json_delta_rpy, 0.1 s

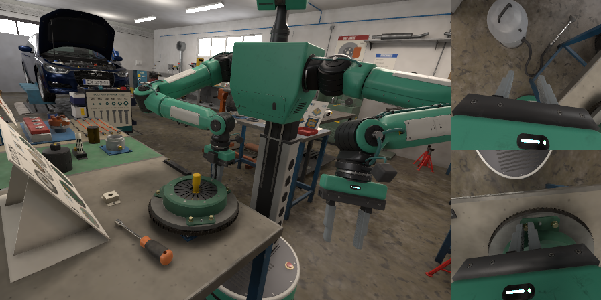R 385 17 75, 0 0 -100, 0 100 0, 9. L 499 455 153, 30 15 -94, 43 -90 -1, 46. Base. Camera 948 489 445, -74 -59 -33, -64 76 9

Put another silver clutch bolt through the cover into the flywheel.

{"right": {"position": {"x": 0.0, "y": 0.3, "z": -1.6}, "grip": 0.00}, "left": {"position": {"x": 0.0, "y": 0.3, "z": -0.1}}}
